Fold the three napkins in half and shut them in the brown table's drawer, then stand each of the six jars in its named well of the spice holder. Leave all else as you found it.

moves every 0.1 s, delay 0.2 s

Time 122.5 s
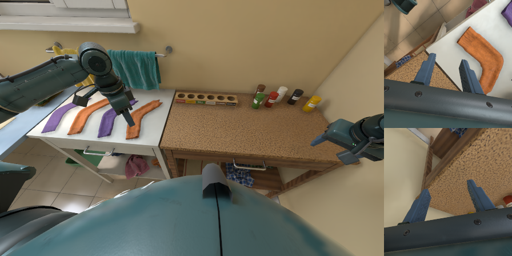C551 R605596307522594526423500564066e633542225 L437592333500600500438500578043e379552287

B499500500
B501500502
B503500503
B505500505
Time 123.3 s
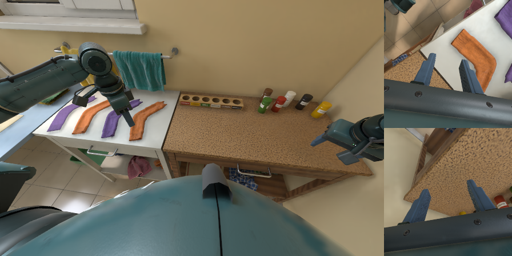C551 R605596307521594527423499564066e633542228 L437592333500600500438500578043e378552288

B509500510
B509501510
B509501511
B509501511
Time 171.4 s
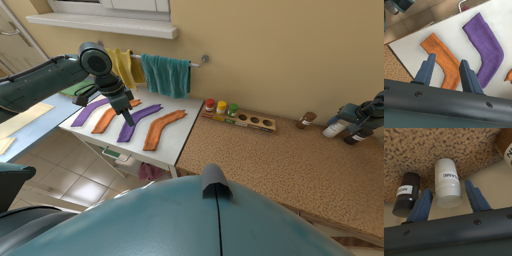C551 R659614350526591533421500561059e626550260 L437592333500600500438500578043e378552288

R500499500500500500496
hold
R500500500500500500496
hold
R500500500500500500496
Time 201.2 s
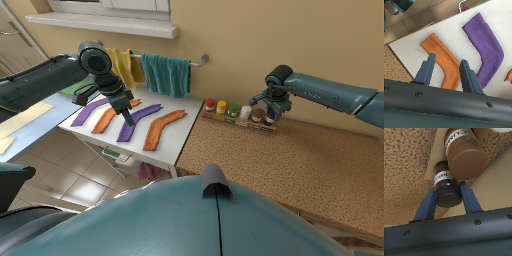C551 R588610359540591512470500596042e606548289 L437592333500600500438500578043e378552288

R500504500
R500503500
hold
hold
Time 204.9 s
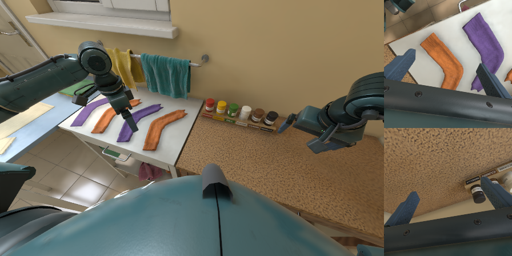C551 R582589312518594529416500554110e630541250 L437592333500600500438500578110e378552288

hold
hold
hold
hold
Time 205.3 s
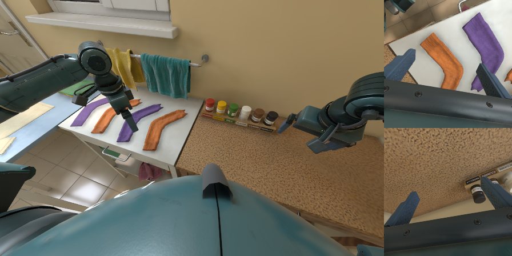C551 R582589312518594529416500554110e630541250 L437592333500600500438500578110e378552288

done
